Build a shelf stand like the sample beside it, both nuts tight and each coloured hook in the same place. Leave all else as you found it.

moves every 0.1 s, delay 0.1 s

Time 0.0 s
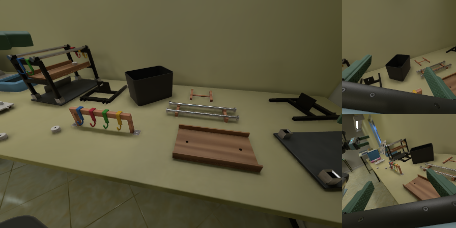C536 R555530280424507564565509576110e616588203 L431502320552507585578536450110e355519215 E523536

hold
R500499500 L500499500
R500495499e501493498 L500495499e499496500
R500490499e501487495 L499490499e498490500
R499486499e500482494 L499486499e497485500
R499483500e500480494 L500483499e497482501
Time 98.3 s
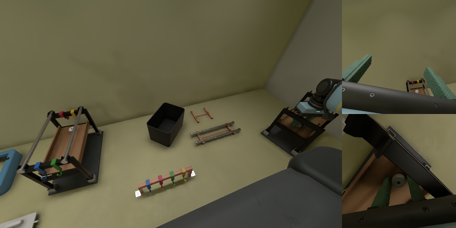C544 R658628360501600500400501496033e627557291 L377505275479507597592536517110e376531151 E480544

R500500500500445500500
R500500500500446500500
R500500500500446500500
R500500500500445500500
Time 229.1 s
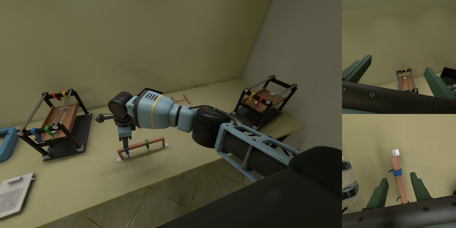C544 R447632339484598494467501595046e527574312 L377506275479507597592536517110e376531151 E480544

R498520498
R498518498
R498515499
R499510500
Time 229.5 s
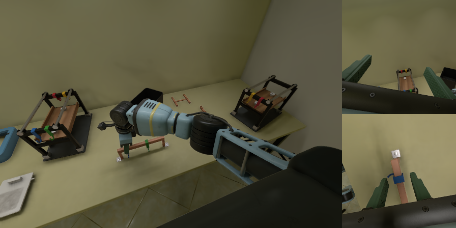C544 R447641337484598494467501595046e525578310 L377506275479507597592536517110e376531151 E480544

R500506500
R499503500
hold
R500500500
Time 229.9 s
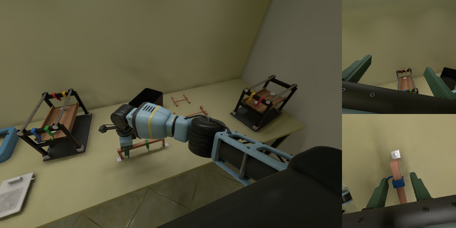C544 R446645337484598494467500594046e524579308 L377506275479507597592536517110e376531151 E480544

R500500500500500499460
R500500500500500499460
R500500500500499500460
R500500500500500500472
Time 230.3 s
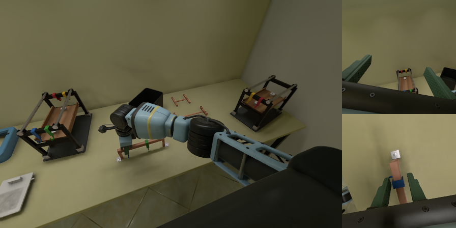C544 R446645337485599494467501594028e523579308 L377506275479507597592536517110e376531151 E480544

hold
R500500500500500500500
hold
hold
R500498500
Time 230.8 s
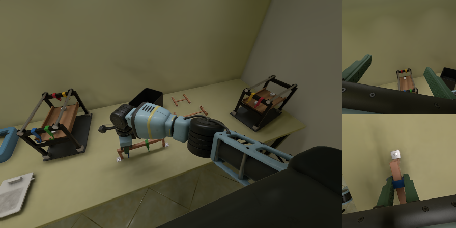C544 R446645337485599494467501594020e524579308 L377506275479507597592536517110e376531151 E480544

R500496500
R500492499
R501488498e505493506
R502482497
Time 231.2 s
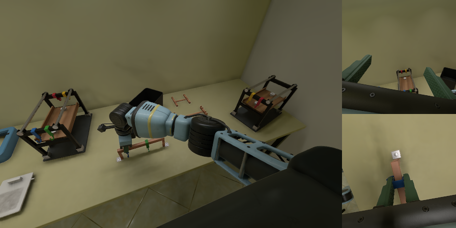C544 R446642337484599494467501594020e524578309 L377506275479507597592536517110e376531151 E480544

R503476494
R502470494
R502466495
R502467496
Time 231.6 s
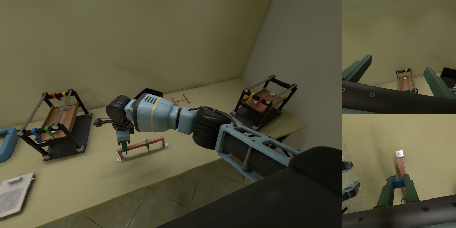C544 R447630335484599494467500594020e528575312 L377506275479507597592536517110e376531151 E480544

R501472498
R501479500
R500487500
R500494500
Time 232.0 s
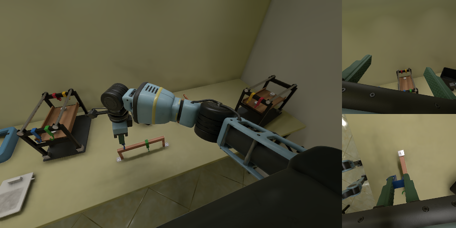C544 R448619334484599494467501594020e529570315 L377506275479507597592536517110e376531151 E480544

hold
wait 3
B500497500
B500494500
B500491500
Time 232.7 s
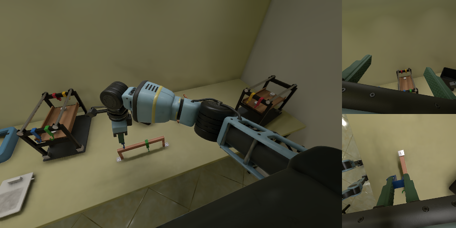C544 R448618334485599494467501594020e530569315 L377506275479507597592536517110e376531151 E480544

B500488500
B500484500
B500482501
B500479501
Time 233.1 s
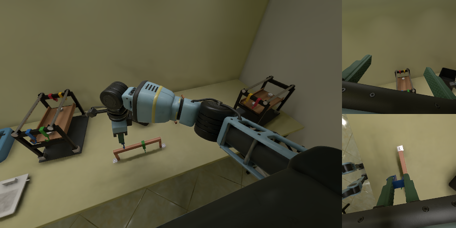C544 R448618334484599494467501594020e530569315 L377506275479507597592536517110e376531151 E480544

B500477500
B500475500
B500472500
B500470501
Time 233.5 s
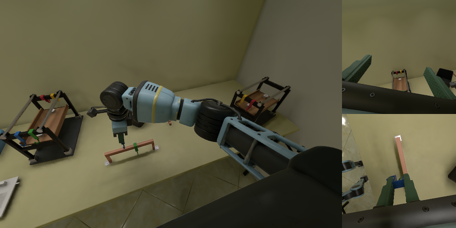C544 R448618334484599494467501594020e529569315 L377506275479507597592536517110e376531151 E480544

B500468501
B501466500
B501465500
B500464501
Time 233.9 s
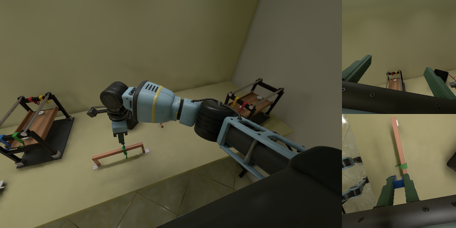C544 R448618334484599494467501594020e529569315 L377506275479507598592536517110e376531151 E480544

B500463501
B500462500
B500461500
B500461501
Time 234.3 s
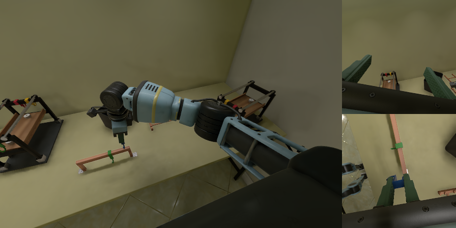C544 R448618334484599494467501594020e531569316 L377506275479507597592536517110e378531152 E480544

B500461501
B500462500
B500462500
B500463501
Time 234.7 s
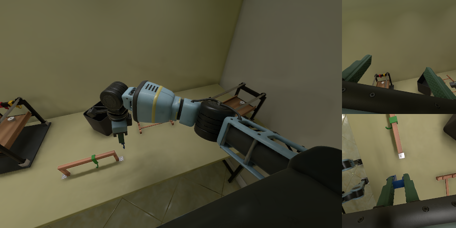C544 R447618334484599494467501594020e531569316 L377506275479507597592536517110e378531152 E480544

R500500500 B500464501
B501465501
B501466500
B500468500
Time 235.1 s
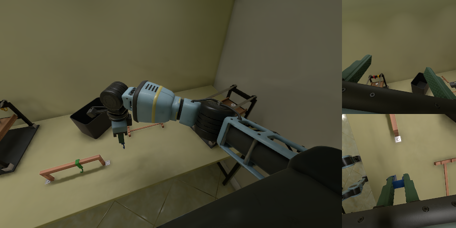C544 R447618334484599494467501594020e529569315 L377506275479507597592536517110e376531151 E480544

B500470500
B500472501
B500475501
B500477500
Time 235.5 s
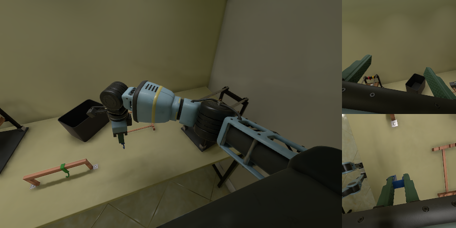C544 R447618334484599494467501594020e529569315 L377506275479507597592536517110e375531151 E480544

B500479500
B500482500
B500485500
B500488500
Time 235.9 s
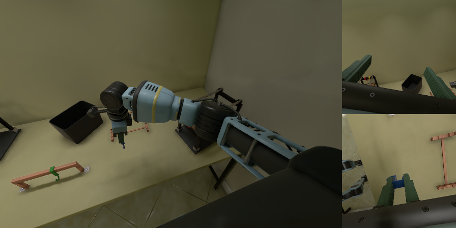C544 R447618334484599494467501594020e529569315 L377506275479507597592536517110e375531151 E480544

B500491501
B500494500
B500497500
hold
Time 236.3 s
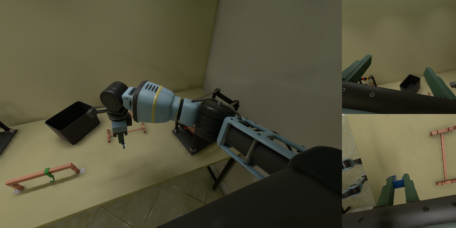C544 R447618334484599494467501594020e529569315 L377506275479507597592536517110e375531151 E480544

hold
hold
hold
R501499500
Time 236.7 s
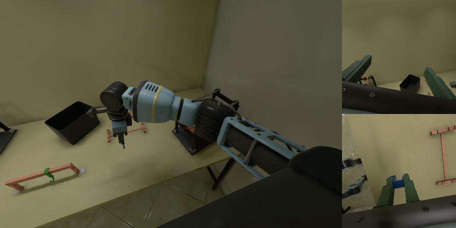C544 R448618334484599494467501594020e529569315 L377506275479507597592536517110e376531151 E480544

R501495500500498500500
R502489501500495500500
R504480502501492499500
R506471502501488499500
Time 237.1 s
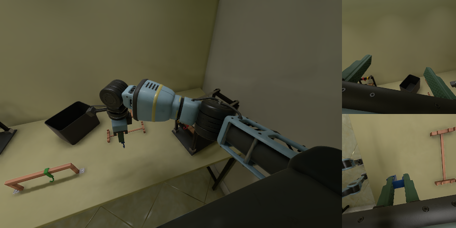C544 R448616334485599493464501593020e530568315 L377506275479507597592536517110e376531151 E480544

R507460502501483499500
R510453504502480498500
R515452506502479498500
R520456508501480498500e509473507
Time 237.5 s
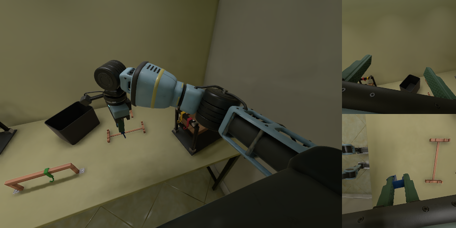C544 R452596336489599492439499579020e531557319 L377506275479507597592536517110e376531151 E480544

R527465512500482499500e516478509
R534474515500484499500e525480510
R542485518500486499500e535483511
R548492521500488499500e543483510
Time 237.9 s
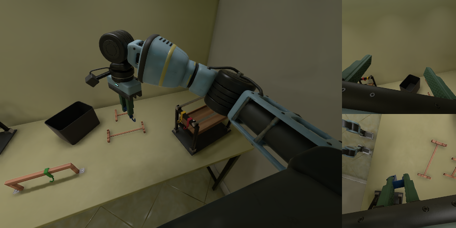C544 R463583340492599491422499562020e538549322 L377506275479507597592536517110e376531151 E480544

R552498522500490499500e545491508
R554499523500491499500e543498505
R554500524500491499500e541500502
R553500524500490499500e540493499
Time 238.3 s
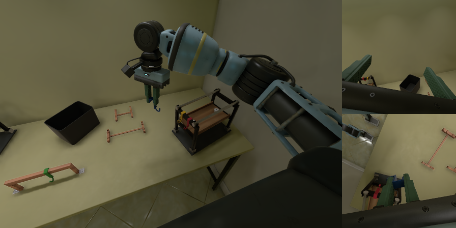C544 R489581351495599490412500547020e561545325 L377505275479507597592536517110e376531151 E480544

R553500523500490499500e539491497
R554500523500491500500e535495497
R555501524499491499500e532500495
R554499524500490499500e528499494
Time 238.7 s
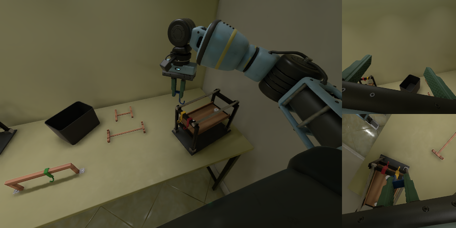C544 R509581360496599490406500535020e574543324 L377506275479507597592536517110e376531151 E480544

R553500524500490500500e526498494
R553501524500490500500
R554501524500490499500
R553498524500490499500
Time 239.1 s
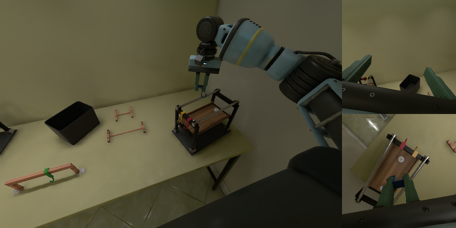C544 R534581370498599489402500520020e586543321 L377506275479507597592536517110e376531151 E480544

R553500523500490499500
R552501523500490499500
R547505521499488499500
R541509518499485500500
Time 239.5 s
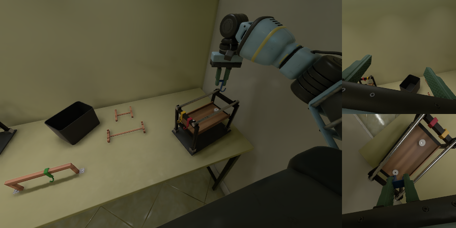C544 R557581380500599488400501505020e591542319 L377506275479507597592536517110e376531151 E480544

R533515515499482500500e497499501
R525519511499480499500
R518524508499477499500
R513528506498477500500
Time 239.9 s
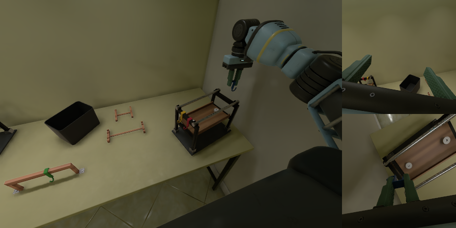C544 R573587387504599486402501479020e589542320 L377506275479507597592536517110e376531151 E480544

R509529504498481500500
R506527503498485500500
R504523502499489500500
R502519501500493500500
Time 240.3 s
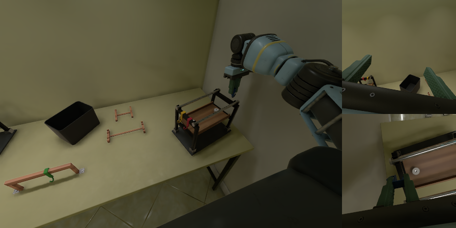C544 R577599388508599485412500452020e587547321 L377506275479507597592536517110e376531151 E480544

R501513500
R501508500
R500503500500500500500
hold
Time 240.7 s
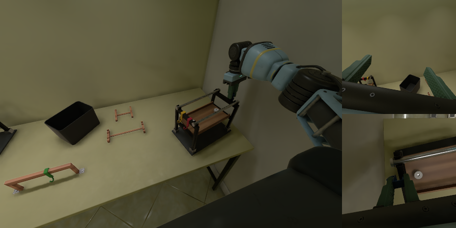C544 R578606389509599486416500446020e587550321 L377506275479507597592536517110e376531151 E480544

hold
hold
R500501500
R499502499
R497503498501500499500
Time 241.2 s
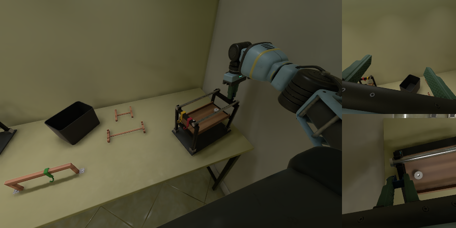C544 R578606389509599485416500446020e587550321 L377506275479507597592536517110e376531151 E480544

R497503497
R498504498
R499505499
R499505499
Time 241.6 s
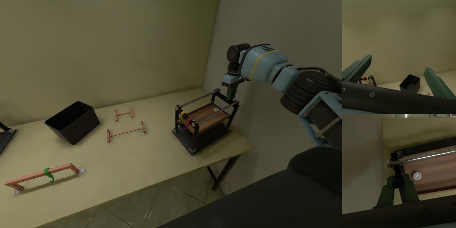C544 R577608388510599486416501446020e588551320 L377506275479507597592536517110e376531151 E480544

R500505500
R500506500
R499506500
R499506500501499500500
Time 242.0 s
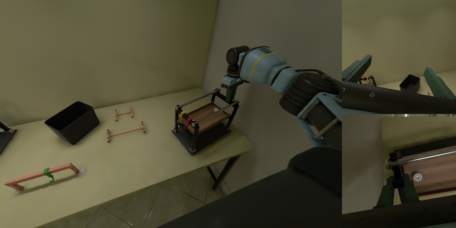C544 R577610387510599486416501446020e588552320 L377506275479507597592536517110e376531151 E480544

R500506500
R500506499500500500500
R500506499
R500507500
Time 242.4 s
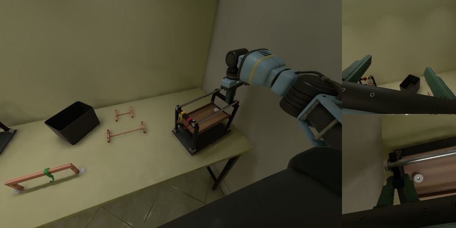C544 R577612388510599487416502446020e589553320 L377506275479507597592536517110e376531151 E480544

R499507500
R499507500
R499507500
R500510500
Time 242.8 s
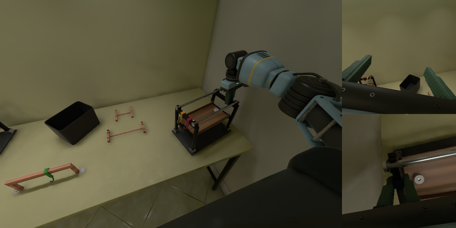C544 R577614388510599487416502446020e588554320 L377506275479507597592536517110e376531151 E480544

R500512500
R500515500
R499517500
R499519500
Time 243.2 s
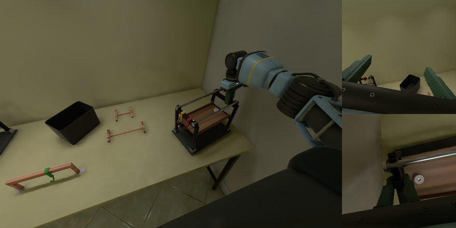C544 R577614388510599487416501446020e588554321 L377506275479507597592536517110e376531152 E480544

R500521500
R500523500
R500502501 L501500504
hold
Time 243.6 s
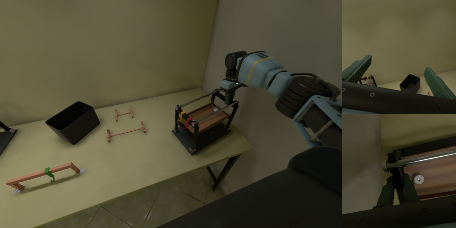C544 R577614389510599487416501446020e587555322 L377506275479507597592536517110e376531152 E480544

hold
hold
hold
hold
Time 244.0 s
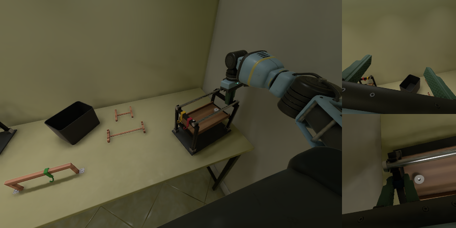C544 R577614388510599487416501446020e588554320 L377506275479507597592536517110e376531151 E480544

R499501499500500500522
R499500499
R500497500
R500494501
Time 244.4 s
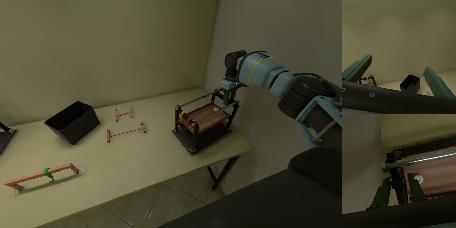C544 R576614387510599487416501446042e589554320 L377506275479507597592536517110e376531151 E480544

R500489501
R499484502
R499477502
R498473502
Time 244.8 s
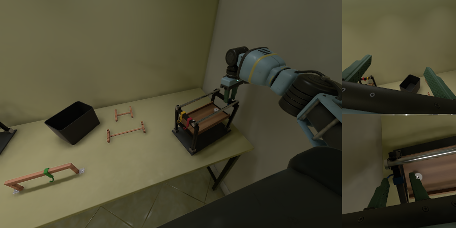C544 R576609388510599487416501446042e588552320 L377506275479507597592536517110e376531151 E480544

R498473502
R499477501
R499485501
R500492501
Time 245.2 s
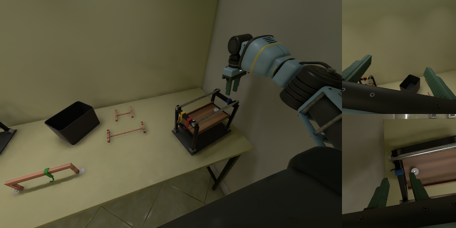C544 R576598389510599487416501446042e587547321 L377506275479507597592536517110e376531151 E480544

R500496501
hold
hold
hold
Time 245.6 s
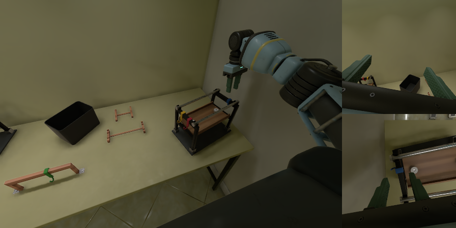C544 R576595389510599487416501446042e586546321 L377506275479507597592536517110e376531151 E480544

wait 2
B500502500
B500506500
R499500499 B500510500
B500514500
B500518499
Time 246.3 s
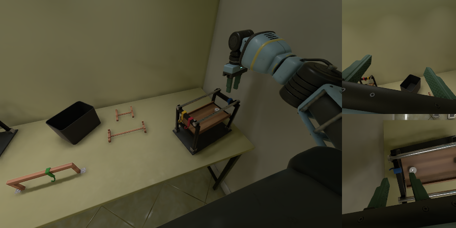C544 R575596389510599487416501446042e586546321 L377506275479507597592536517110e375531151 E480544

B500521499
L499501500 B500524500
B501527500
B501530499
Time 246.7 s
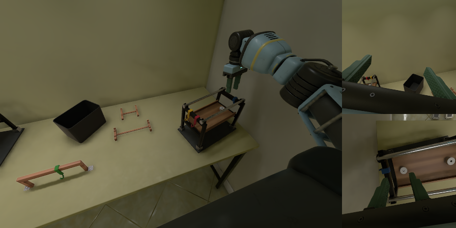C544 R575595389510599487416501446042e586546321 L377506275479507597592536517110e375531151 E480544

B500533499
B500534500
B500536500
B501537499
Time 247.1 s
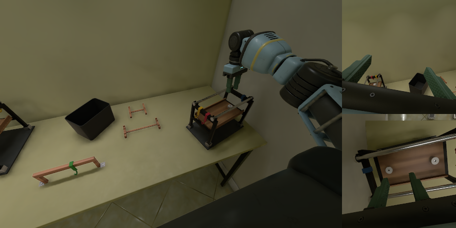C544 R576595389510599487416501446042e587546321 L377506275479507597592536517110e376531151 E480544

B501537499
B500537499
B500537499
B500537500
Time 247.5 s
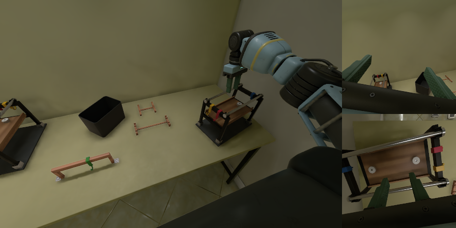C544 R576595389510599487416501446042e587546321 L377506275479507597592536517110e376531151 E480544

B500536500
B501534499
B501531499
B500529500
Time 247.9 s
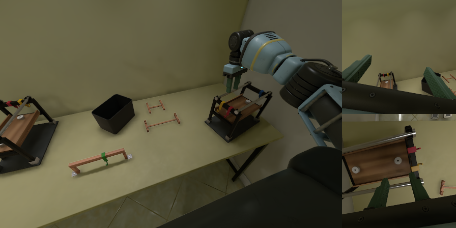C544 R576595389510599487416501446042e585546321 L377506275479507597592536517110e374531151 E480544

B500526500
B500523499
B500520499
B500517500
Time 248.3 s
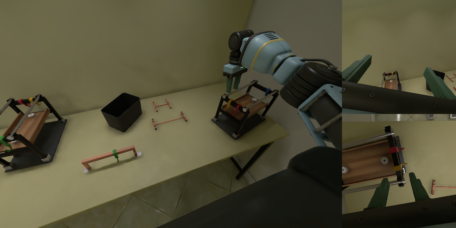C544 R576595389510599487416501446042e587546321 L377506275479507597592536517110e376531151 E480544

B500513500
B500509500
B500505500
hold
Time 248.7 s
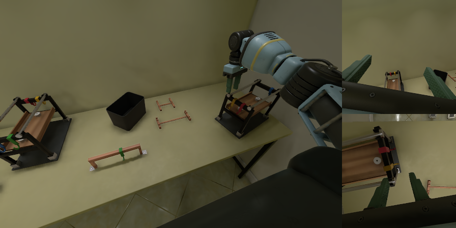C544 R576595389510599487416501446042e587546321 L377506275479507597592536517110e376531151 E480544

hold
R496502498500502500504
R490503496501504500500
R481504492501507500500
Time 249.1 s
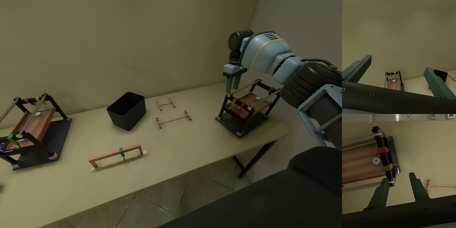C544 R575596389510599487415501447046e587546321 L377506275479507597592536517110e375531151 E480544

R473506489501510500500
R465509485501514501500
R458511482502517501500
R452512479502519501500
